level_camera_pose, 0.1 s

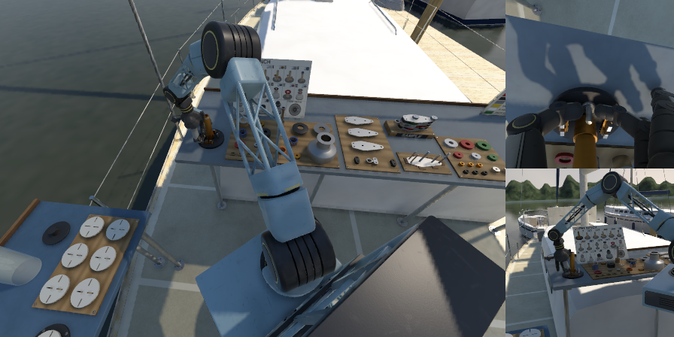R -265 760 801, 20 98 5, -1 -4 100, 16, tips 0 -22 158, 30 109 170, 0 17 160, -30 101 174. Base. Camera 770, 0 79 61, 100 0 0
R434690450520598505499496600016t500500500i500500500m500500500r500500500 B500500500

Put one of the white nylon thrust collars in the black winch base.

Rt500499500
